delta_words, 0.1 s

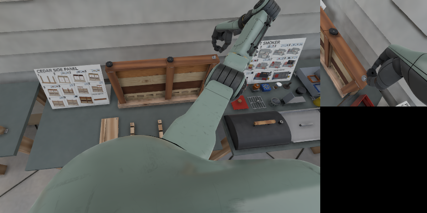R 303 542 674, 0 100 -1, -51 1 86, 15, tips 20 33 148, 20 80 150, 8 54 76, -13 52 68. Base. Head -24 60. Camera 1688, 0 87 50, 100 0 0

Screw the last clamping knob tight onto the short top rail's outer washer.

R right 1 down 11 away 2 tipaway 0 close 15t500512497i502488497m500500500r500500500 B500500500
